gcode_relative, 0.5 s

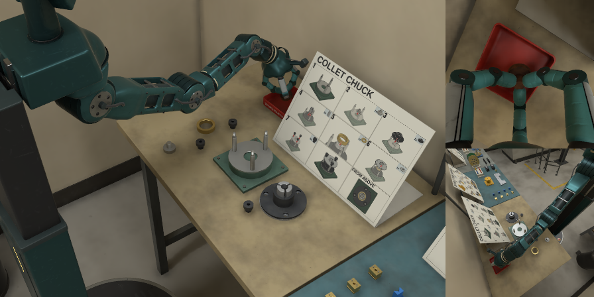R 744 76 907, 22 -19 -96, -98 -2 -22, 11, tips 0 -14 136, 12 7 136, -12 7 136. Base. Camera -266 -998 2101, 41 58 -70, 81 -59 -1

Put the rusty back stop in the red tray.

G91 G1 X3.3 Y1.1 Z-24.4 A0.0 B0.0 C0.0 S0.0
